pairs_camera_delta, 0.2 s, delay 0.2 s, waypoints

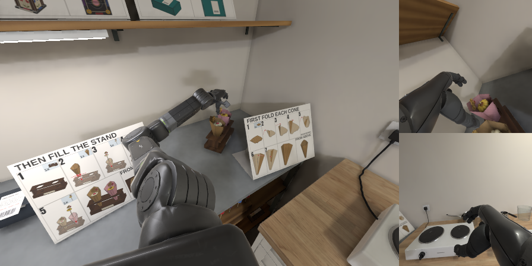R 463 380 -112, 15 -1 99, 90 -41 -14, 63, tips 15 8 125, 24 85 125, 6 85 125, -10 41 66, -22 39 60. L 123 -156 830, 28 38 88, -42 87 -25, 90, tips 15 6 125, 24 -99 125, 6 -99 125, -10 -40 66, -21 -39 60. Base. Head 75 36. Camera 615, 0 -80 -59

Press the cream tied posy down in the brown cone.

R: position x=+0 y=+0 z=-1 rotation rx=-0.2 ry=+0.1 rz=+0.1 grip=-1 thumb thumb_x=+0 thumb_y=+0 thumb_z=+0 index index_x=+0 index_y=+0 index_z=+0 middle middle_x=+0 middle_y=+0 middle_z=+0 ring ring_x=+0 ring_y=+0 ring_z=+0 little little_x=+0 little_y=+0 little_z=+0 | L: position x=+0 y=+32 z=+24 rotation rx=+0.1 ry=+0.3 rz=-0.7 thumb thumb_x=+0 thumb_y=+0 thumb_z=+0 index index_x=+0 index_y=+0 index_z=+1 middle middle_x=+0 middle_y=+0 middle_z=+0 ring ring_x=+0 ring_y=+0 ring_z=+0 little little_x=+1 little_y=+0 little_z=+0 | base forward=+0 left=+1 turn_left=+0.0
